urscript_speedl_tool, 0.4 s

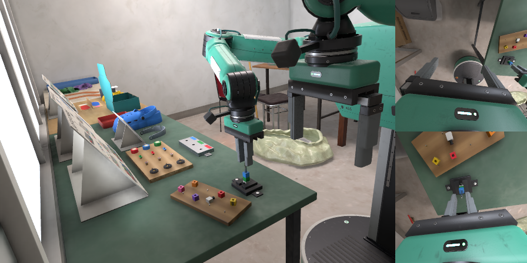R 93 350 684, 1 100 0, -49 0 87, 22. L 173 179 377, 0 100 0, -41 0 91, 110. Camera 443, -4 35 94, 99 11 0

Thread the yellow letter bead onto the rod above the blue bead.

speedl(in_tool([0.072, -0.043, -0.032, 0.01, 0.01, 1.54]), a=5) # right
rq_move(204) # right
speedl(in_tool([0.000, -0.001, 0.000, 0.00, 0.00, 0.00]), a=5) # left
rq_move(0) # left
